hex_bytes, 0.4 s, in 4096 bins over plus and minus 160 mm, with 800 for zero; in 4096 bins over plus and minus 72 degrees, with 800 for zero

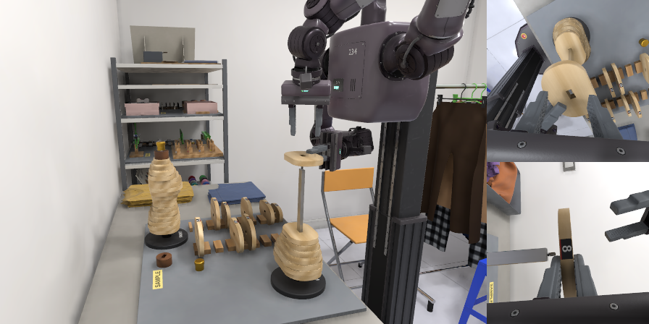R 187 193 889, -73 1 -69, -1 -100 0, 15. L 154 112 815, 7 97 23, -96 0 28, 49. Base. Camera 580, 0 23 97, 100 0 0

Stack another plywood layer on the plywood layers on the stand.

7F2700805800800800FF28008008008008008008E0800800800
